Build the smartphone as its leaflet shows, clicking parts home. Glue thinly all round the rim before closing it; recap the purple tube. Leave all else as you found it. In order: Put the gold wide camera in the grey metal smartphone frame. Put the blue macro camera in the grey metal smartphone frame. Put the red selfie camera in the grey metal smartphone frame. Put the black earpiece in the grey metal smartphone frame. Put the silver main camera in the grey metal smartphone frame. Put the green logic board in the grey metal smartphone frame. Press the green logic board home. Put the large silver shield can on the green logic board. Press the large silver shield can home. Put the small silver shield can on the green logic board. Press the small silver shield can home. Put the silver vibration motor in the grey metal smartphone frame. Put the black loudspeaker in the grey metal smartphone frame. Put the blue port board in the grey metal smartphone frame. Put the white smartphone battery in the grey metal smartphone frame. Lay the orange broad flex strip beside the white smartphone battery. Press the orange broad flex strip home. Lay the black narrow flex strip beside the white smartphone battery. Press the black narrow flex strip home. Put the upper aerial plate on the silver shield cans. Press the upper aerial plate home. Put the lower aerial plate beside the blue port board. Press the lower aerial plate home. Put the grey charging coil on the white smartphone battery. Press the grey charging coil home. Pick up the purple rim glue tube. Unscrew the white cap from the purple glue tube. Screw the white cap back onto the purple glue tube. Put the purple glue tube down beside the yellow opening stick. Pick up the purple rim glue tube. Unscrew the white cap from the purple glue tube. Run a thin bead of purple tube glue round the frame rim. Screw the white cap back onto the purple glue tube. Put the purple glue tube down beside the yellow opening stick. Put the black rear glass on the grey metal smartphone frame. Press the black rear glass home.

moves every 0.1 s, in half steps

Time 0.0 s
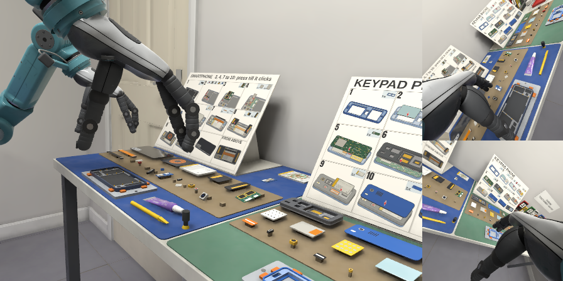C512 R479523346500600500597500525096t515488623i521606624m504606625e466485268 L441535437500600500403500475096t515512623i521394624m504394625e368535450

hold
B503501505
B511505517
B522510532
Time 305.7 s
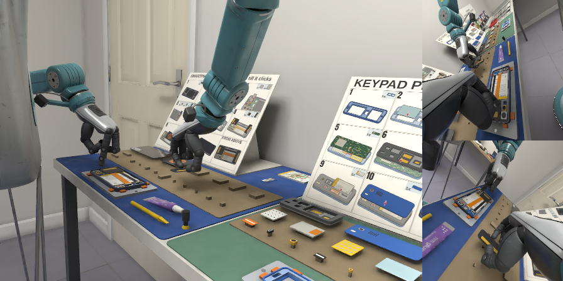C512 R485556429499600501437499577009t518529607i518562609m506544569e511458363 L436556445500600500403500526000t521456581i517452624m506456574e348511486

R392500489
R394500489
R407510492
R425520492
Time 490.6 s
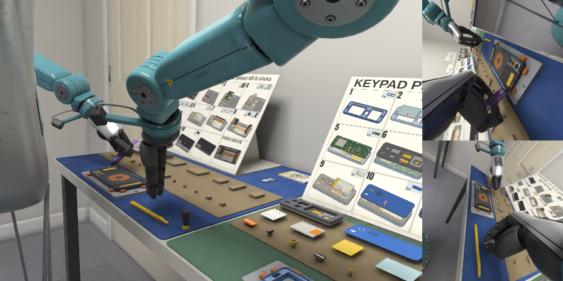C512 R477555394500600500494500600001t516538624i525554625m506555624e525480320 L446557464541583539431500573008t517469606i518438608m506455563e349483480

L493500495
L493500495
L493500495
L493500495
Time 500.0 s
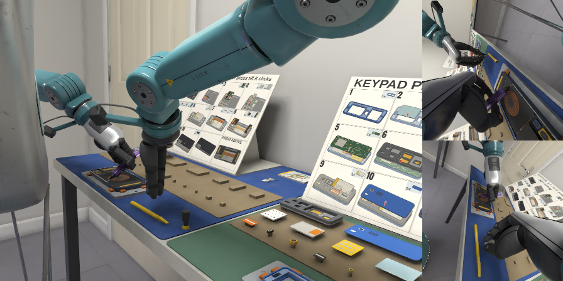C512 R477555394500600500494500600001t516538624i525554625m506555624e525480320 L454557436541582539431500573008t517469606i518438608m506455563e359503472

L505500491
L505500493
L505500493
L505500493
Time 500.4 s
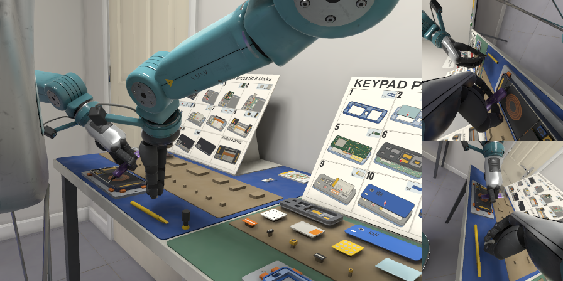C512 R477555394500600500494500600001t516538624i525554625m506555624e525480320 L456557434541583539431500573008t517469606i518438608m506455563e360504472

L505500493
L505500491
L505500491
L505500493
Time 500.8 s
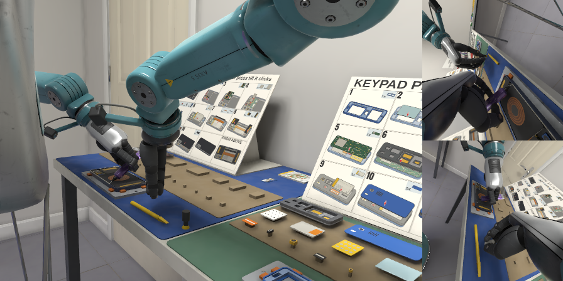C512 R477555394500600500494500600001t516538624i525554625m506555624e525480320 L457557432541582539431500573008t517469606i518438608m506455563e361506471

L505500493
L505500493
L505500491
L505500491
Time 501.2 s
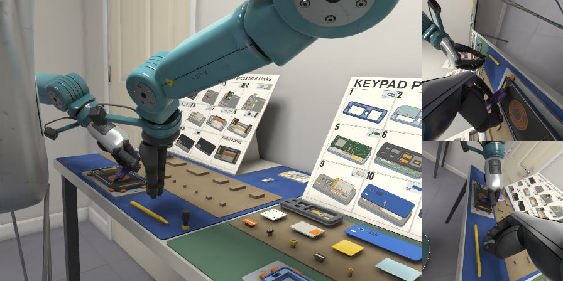C512 R477555394500600500494500600001t516538624i525554625m506555624e525480320 L458557431541583539431500573008t517469606i518438608m506455563e363507470

L505500493
L505500493
Rt501504499 L507500493
L507500493
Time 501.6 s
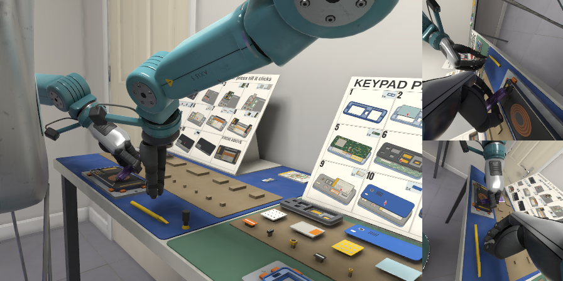C512 R477555394500600500494500600002t516538624i525554625m506555624e525480320 L459557429541583539431500573008t517469606i518438608m506455563e364508469

L505500493
L505500493
L505500493
L505500493
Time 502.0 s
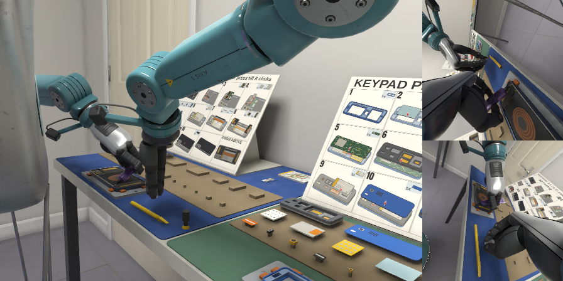C512 R477555394500600500494500600002t517538624i525554625m506555624e525480320 L460557428541583539431500573008t517469606i518438608m506455563e366510469

L505500493
L505498493
L505496493
L506492495
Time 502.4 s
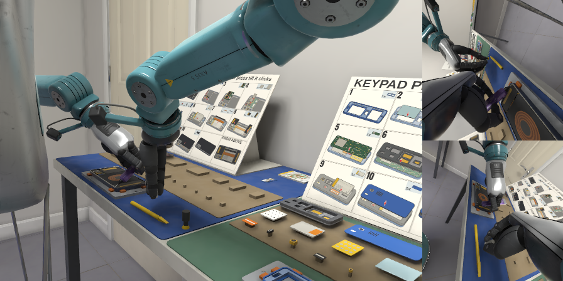C512 R477555394500600500494500600002t517538624i525554625m506555624e525480320 L461557427541583539431500573008t517469606i518438608m506455563e367511468

L502490500
L498490502
hold
hold
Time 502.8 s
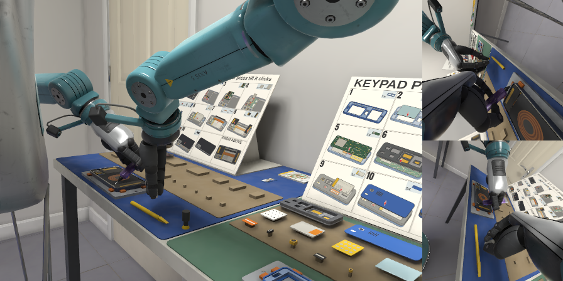C512 R477555394500600500494500600002t517538624i525554625m506555624e525480320 L461555427541583539431500573008t517469606i518438608m506455563e368510468

L500500500
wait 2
L498504502
L496508504
L498508502
L502508498
